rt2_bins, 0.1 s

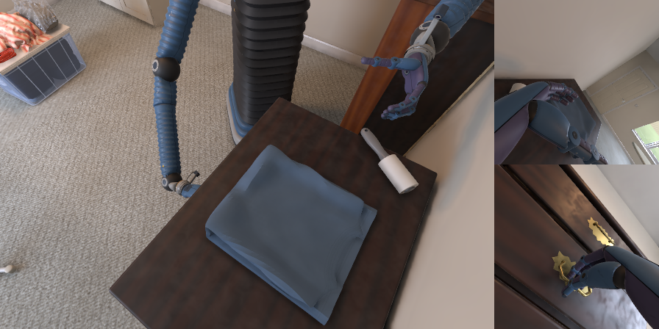R 843 -365 45, 65 66 -38, 27 26 93, 11, tips 15 27 144, 23 53 142, 6 53 142, -10 54 138. L 836 62 598, 13 -99 -1, -96 -13 24, 116, tips 15 27 139, 23 -111 142, 6 -111 142, -11 -111 137. Camera 1244 -323 1007, -51 10 -85, 18 98 1

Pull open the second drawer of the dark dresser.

0 128 128 128 128 128 128 239 128 127 128 128 127 128 128 127 128 128 127 128 128 128 128 128 128 128 0 128 128 128 128 128 128 128 128 128 128 128 128
